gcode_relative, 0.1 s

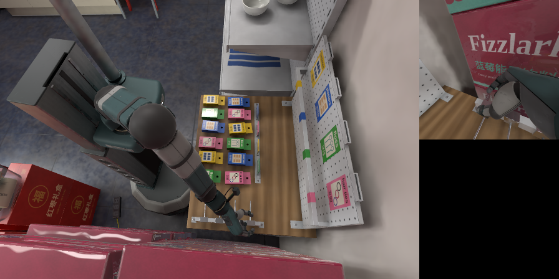R 588 -249 93, 67 25 -70, 26 -96 -9, 23, tips 15 21 125, 15 73 125, 6 43 75. Base. Camera 508 -317 981, -16 38 -91, 97 22 -7

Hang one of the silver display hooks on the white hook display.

G91 G1 X0.0 Y0.0 Z0.0 A0.0 B0.0 C0.0 S22.6
